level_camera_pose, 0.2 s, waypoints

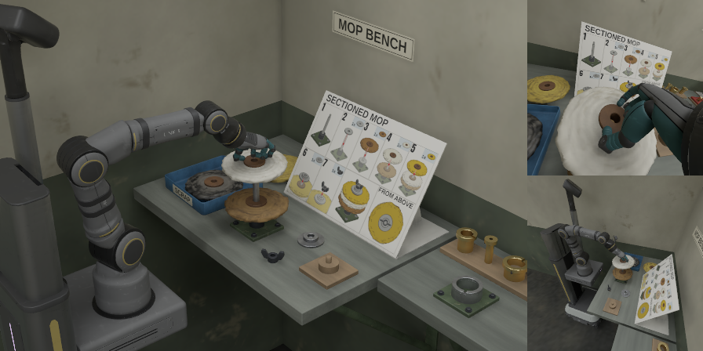R -39 985 1892, -6 90 43, 99 0 13, 28, tips 13 13 92, 13 68 92, 5 37 53. Base. Camera 1180, -1 48 88, 100 2 0
R490746723494590543599500513028t500500500i500500500m500500500 B500500500

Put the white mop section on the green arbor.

R490748723494590543599500513012t499518493i503479491
